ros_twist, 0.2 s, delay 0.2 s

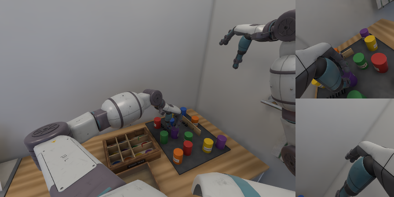R 788 99 539, 52 24 -82, 74 35 57, 119, tips 21 -14 152, 30 130 154, 6 130 155. L 720 323 122, 3 -4 -100, -67 74 -5, 15, tips 21 -40 153, 34 -76 155, 9 -76 154. Base. Camera 62 257 663, 83 28 -48, 30 -95 -3

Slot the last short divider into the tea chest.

right_twist: {linear: {x: 0.000, y: 0.000, z: 0.000}, angular: {x: 0.00, y: 0.00, z: 0.00}}
right_gripper: {position: 0.119}
right_thumb: {thumb_x: 0.000, thumb_y: 0.000, thumb_z: 0.000}
right_index: {index_x: 0.000, index_y: 0.000, index_z: 0.000}
right_middle: {middle_x: 0.000, middle_y: 0.000, middle_z: 0.000}
left_twist: {linear: {x: 0.142, y: -0.197, z: -0.003}, angular: {x: 0.00, y: -0.01, z: -0.02}}
left_gripper: {position: 0.015}
left_thumb: {thumb_x: 0.000, thumb_y: 0.000, thumb_z: 0.000}
left_index: {index_x: 0.000, index_y: 0.000, index_z: 0.000}
left_middle: {middle_x: 0.000, middle_y: 0.000, middle_z: 0.000}
cmd_vel: {linear: {x: 0.000, y: 0.000}, angular: {z: 0.00}}
